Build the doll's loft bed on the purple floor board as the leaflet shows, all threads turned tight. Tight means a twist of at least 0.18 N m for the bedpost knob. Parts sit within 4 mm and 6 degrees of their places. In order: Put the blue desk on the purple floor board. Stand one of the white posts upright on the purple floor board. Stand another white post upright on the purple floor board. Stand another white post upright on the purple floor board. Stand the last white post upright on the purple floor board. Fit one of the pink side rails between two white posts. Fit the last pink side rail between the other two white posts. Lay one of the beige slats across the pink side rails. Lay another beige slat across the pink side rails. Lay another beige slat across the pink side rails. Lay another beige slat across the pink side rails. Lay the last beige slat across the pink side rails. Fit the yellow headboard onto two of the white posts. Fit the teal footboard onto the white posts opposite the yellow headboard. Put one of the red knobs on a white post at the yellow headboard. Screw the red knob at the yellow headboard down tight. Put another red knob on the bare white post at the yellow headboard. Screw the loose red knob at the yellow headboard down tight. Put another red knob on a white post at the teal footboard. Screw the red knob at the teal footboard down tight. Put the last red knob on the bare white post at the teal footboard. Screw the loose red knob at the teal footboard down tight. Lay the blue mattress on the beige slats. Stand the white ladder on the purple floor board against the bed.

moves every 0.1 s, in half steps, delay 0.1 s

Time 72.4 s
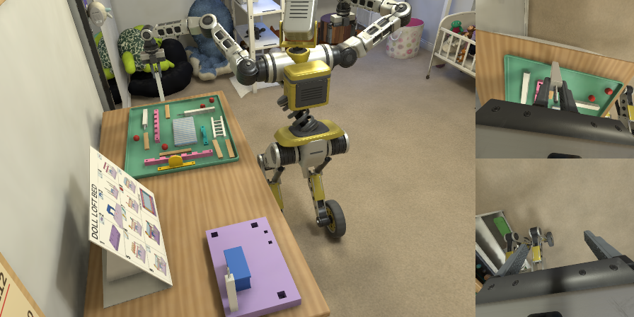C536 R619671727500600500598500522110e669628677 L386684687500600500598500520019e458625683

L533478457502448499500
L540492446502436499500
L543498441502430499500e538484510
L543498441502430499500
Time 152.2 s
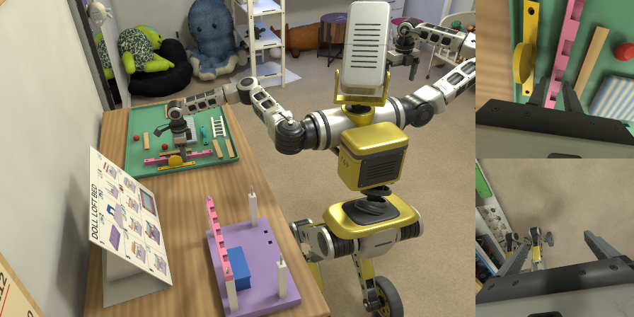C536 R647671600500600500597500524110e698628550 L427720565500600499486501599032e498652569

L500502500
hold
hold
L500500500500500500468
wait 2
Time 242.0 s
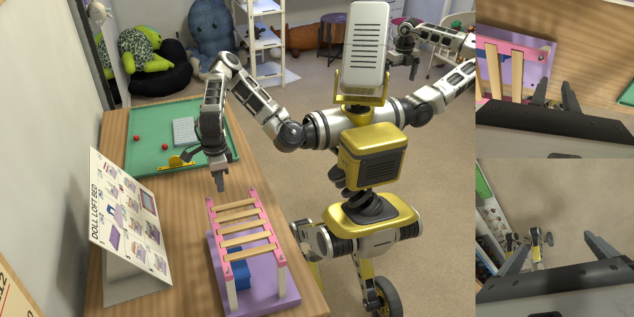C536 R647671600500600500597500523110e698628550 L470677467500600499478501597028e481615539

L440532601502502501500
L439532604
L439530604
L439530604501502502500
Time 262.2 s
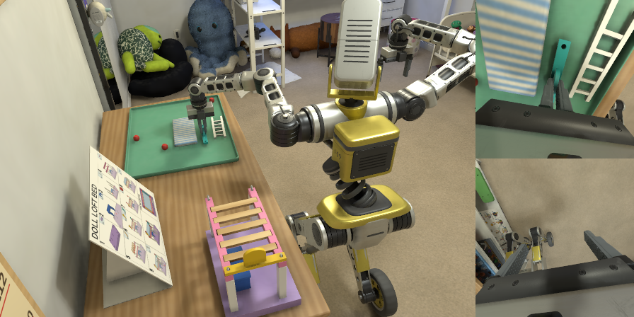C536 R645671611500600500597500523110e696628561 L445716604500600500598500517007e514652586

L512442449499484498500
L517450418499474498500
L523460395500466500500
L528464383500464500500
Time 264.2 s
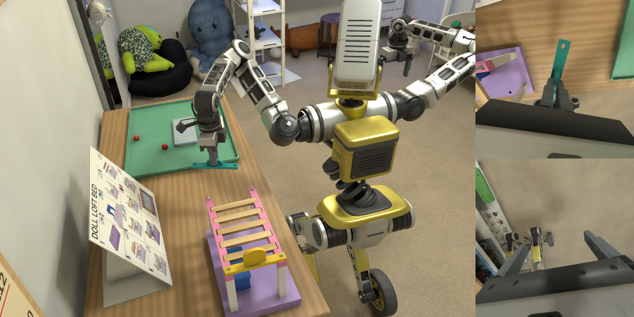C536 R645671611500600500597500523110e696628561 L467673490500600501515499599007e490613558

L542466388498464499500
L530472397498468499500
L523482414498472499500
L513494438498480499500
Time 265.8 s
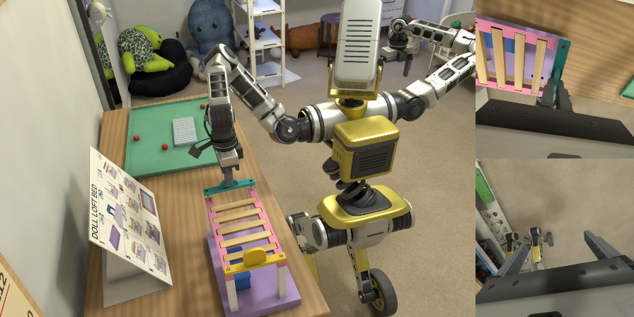C536 R645671611500600500597500523110e696628560 L479668457500600500477500597007e477606529

L500510500
L500510500
L500510500
hold
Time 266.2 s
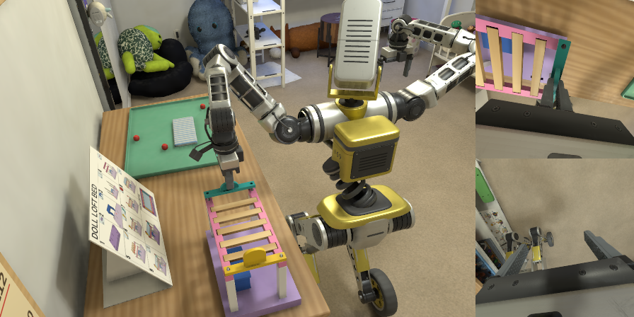C536 R645671611500600500597500523110e696628560 L479670457500600500477500597007e477606529

L500502500
hold
hold
L500508500
L502516501
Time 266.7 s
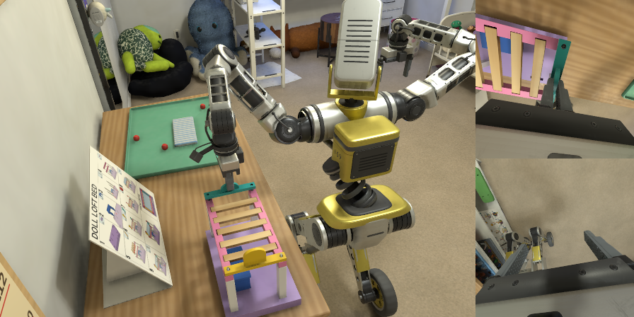C536 R645671611500600500597500523110e696628561 L479671457500600500477500597007e477606529

L501516502
L500510500
hold
L500502500
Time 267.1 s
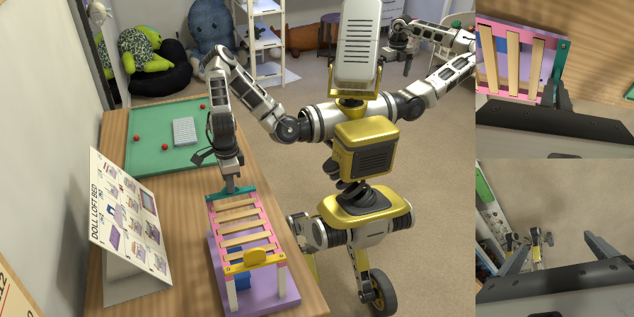C536 R645671611500600500597500523110e696628561 L480674458500600500477500597007e476606529

hold
hold
L500502500500500500533
hold
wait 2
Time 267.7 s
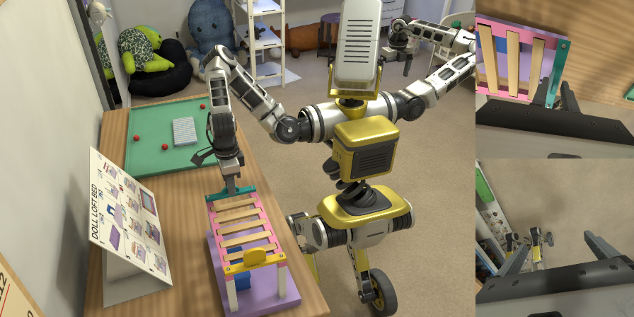C536 R645671611500600500597500523110e696628561 L480674458500600500477500597039e476606529

L500490500
L500472500
L500460500e502500508
L500458500
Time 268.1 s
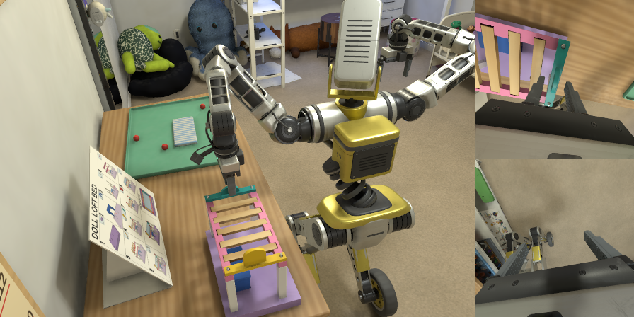C536 R645671611500600500597500523110e696628561 L480672458500600500477500597040e477606529

L500470500
L500486500
L500498500500500500500
hold
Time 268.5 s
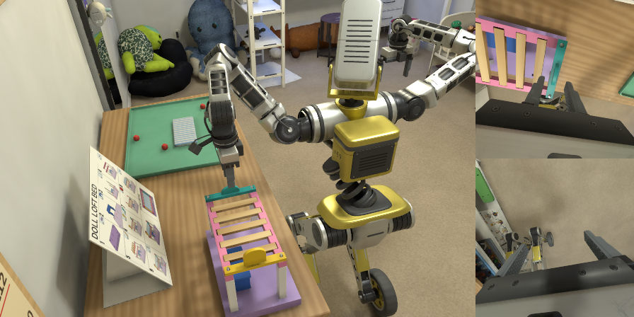C536 R645671611500600500597500523110e696628560 L480665458500600500477500597040e478606530

hold
B502500500
B509500500
B520500500
B531500499
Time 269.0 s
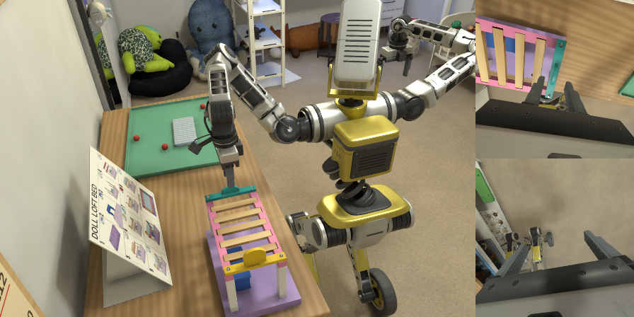C536 R645671612500600500597500523110e695628562 L479665459500600500477500597040e477606531

B541500499
B549500499
B556500499
B561500499
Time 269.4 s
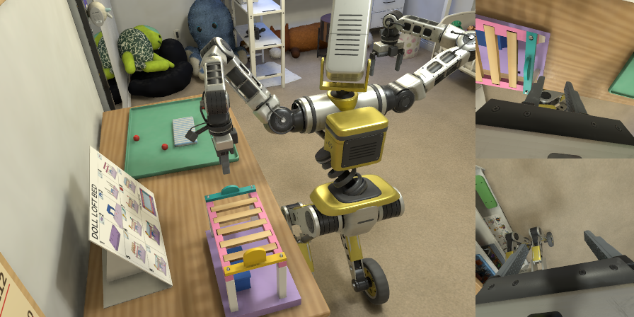C536 R641671628500600500597500523110e691628578 L475665476500600500478500597040e473606548

B564500500
B565500499
B565500499
B563500499
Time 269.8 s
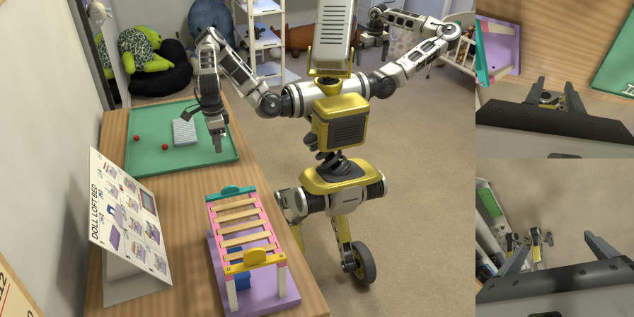C536 R635671652500600500597500523110e685628605 L470665500500600499478500598040e467606576

B560500499
B555500499
B548500499
B539500500
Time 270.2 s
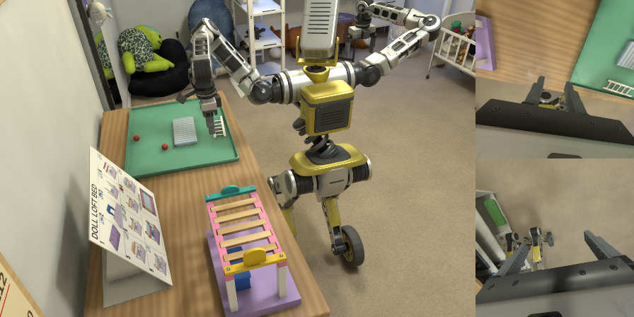C536 R629671682500600500597500522110e679628631 L462665530500600499478501598040e461606602

B530500500
B520500500
B509500500
L501500498
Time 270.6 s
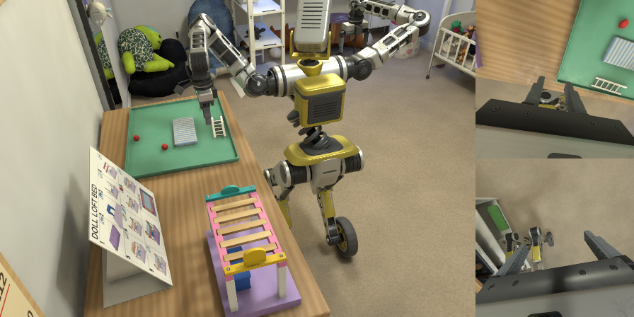C536 R626671695500600500597500522110e676628645 L459665544500600499478501598040e458606616

hold
hold
hold
hold
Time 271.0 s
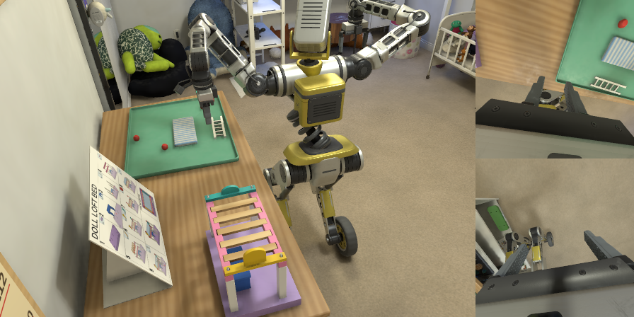C536 R626671695500600500597500522110e676628645 L459665544500600499478501598040e458606616

L484508511500496500500
L467516522500494500500
L450526536500490500500
L438532543500486500500
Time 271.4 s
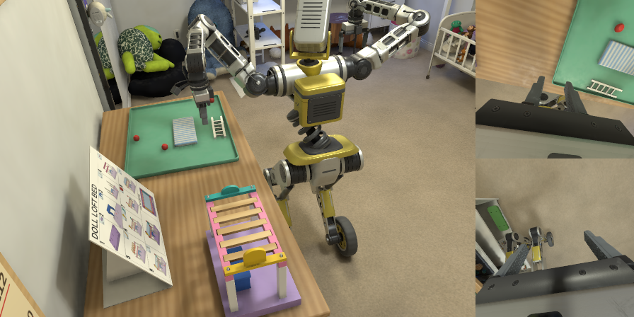C536 R626671695500600500597500522110e676628645 L454668547500600499475501597040e457607619

L424538554500484500500
L413542559500482500500
L410544562501482502500
L410544562501482502500
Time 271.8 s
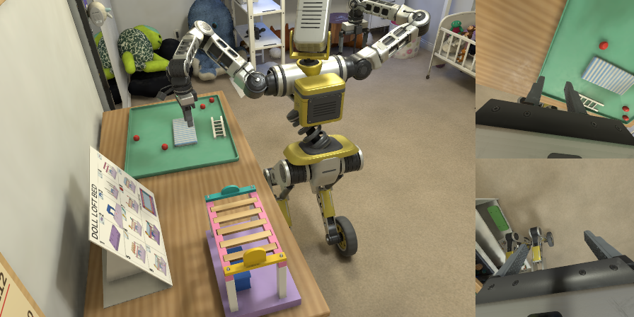C536 R626671695500600500597500522110e676628645 L439675557501600499464501593040e453616629

L410544562501480502500
L410544562501480502500
L410544562501482502500
L408544563501482502500
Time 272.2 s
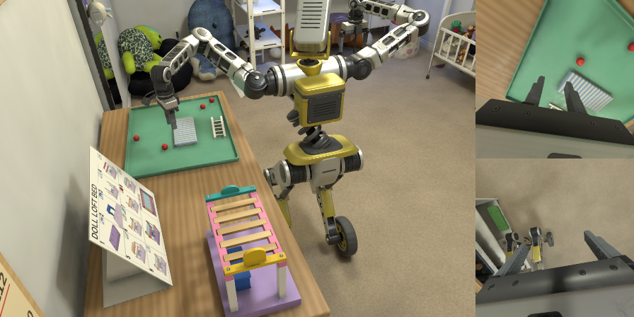C536 R626671695500600500597500522110e676628645 L417687573501600499450501586040e451625636

L408542563501482502500
L408542563501482502500
L410544562501480502500
L408544563501480502500
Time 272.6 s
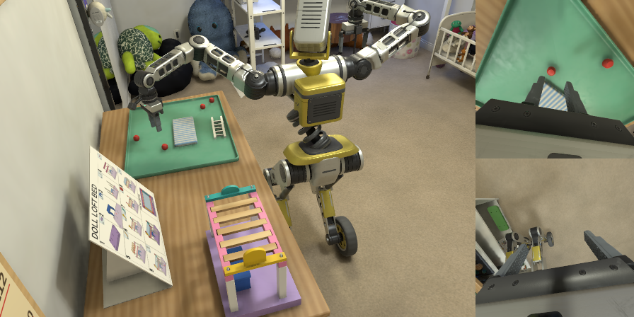C536 R626671695500600500597500522110e676628645 L397696587501600499438501578040e448633638

L408544563501482502500
L412542561501482502500
L422536554501484502500
L436530544501488502500
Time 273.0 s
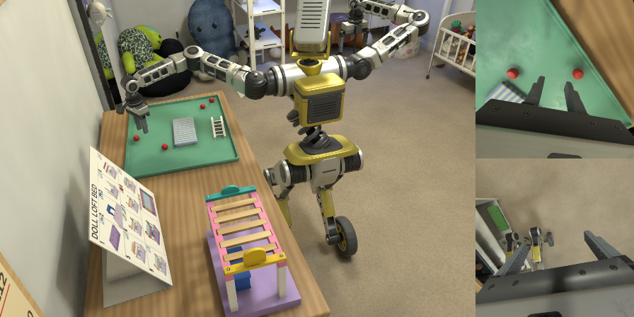C536 R626671695500600500597500522110e676628645 L378706600501600500427501569040e442643635

L453522531501492502500
L466516520501494502500
L479510513501496502500
L490506507
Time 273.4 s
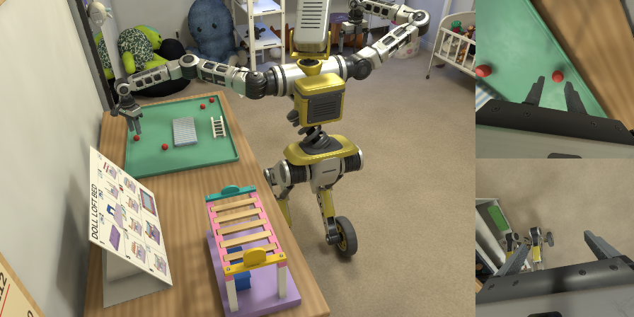C536 R626671695500600500597500522110e676628645 L369711606501600500423501564040e437649629

L494502502
hold
hold
hold
hold
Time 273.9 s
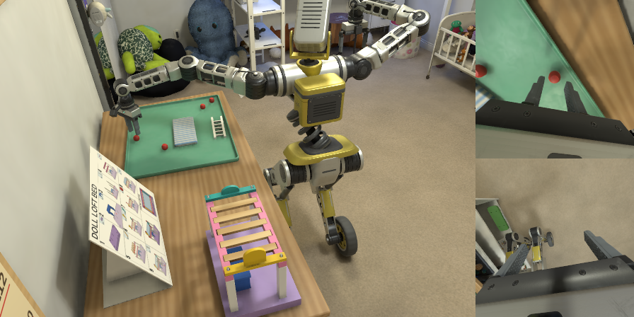C536 R626671695500600500597500522110e676628645 L368712607500600500423500564040e437650628

L500510500
L499522498
L499530498
L500532500
